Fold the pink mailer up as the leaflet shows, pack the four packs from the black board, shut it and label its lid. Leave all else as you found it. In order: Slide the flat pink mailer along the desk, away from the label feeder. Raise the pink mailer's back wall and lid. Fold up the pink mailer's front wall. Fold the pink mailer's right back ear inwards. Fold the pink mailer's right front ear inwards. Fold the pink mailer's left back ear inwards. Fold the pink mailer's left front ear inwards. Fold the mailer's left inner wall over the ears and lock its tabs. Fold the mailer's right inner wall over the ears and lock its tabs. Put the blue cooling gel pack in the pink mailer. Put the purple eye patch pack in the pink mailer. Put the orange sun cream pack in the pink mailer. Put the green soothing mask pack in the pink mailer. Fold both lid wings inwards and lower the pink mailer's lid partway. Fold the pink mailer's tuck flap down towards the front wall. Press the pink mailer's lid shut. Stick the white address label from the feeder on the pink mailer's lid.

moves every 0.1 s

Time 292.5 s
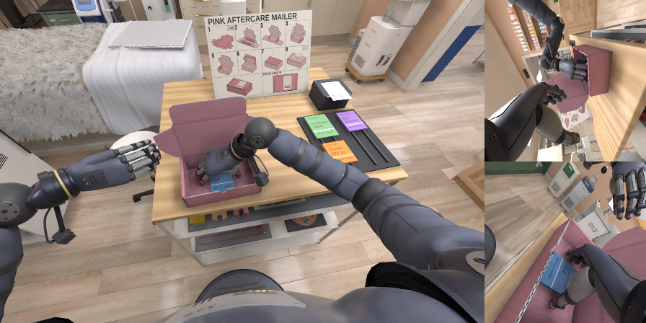C554 R483632328496598517402500481095t515493624i522606624m503600625r487600622l472600605e577609299 L436598323512545589401515506078t515500624i521407625m504407625r487406621l472406607e387614217 E492554

R499468500t500502501i499495501
R501452500t500501500i500497500
R504447500
R518458503t500499500i500499500
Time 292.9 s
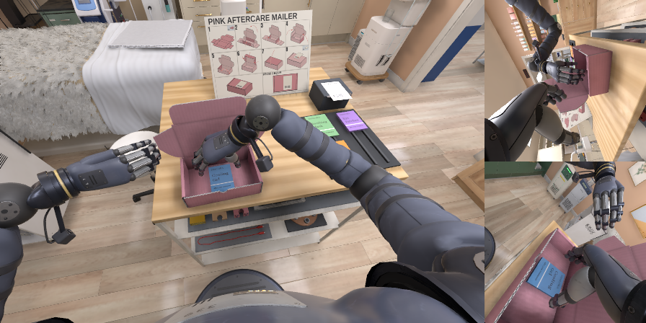C554 R484614328497598517402500481090t515495624i521600625m504600625r487600622l472600605e576603306 L436599323512545589401515506078t515500624i521407625m504407625r487406621l472406607e387614217 E492554

R540476507t500499500
R558491510e544494485
R565498511
R565500511
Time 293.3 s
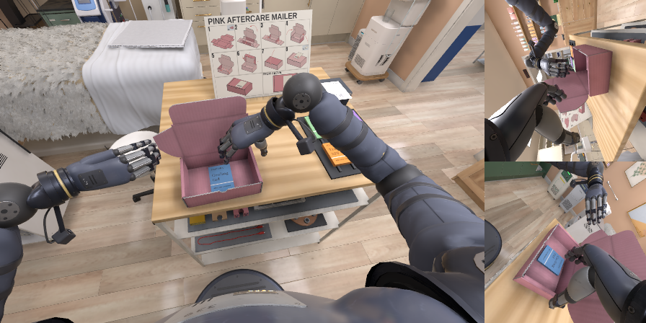C554 R505608331496598517402500481091t515494625i521600625m504600625r487600622l472600605e592599301 L436598323512545589401515507078t515500624i521407625m504407625r487406621l472406607e387614217 E492554

R564501512
R563502513
R562502515501500499500
R560503519502500500500
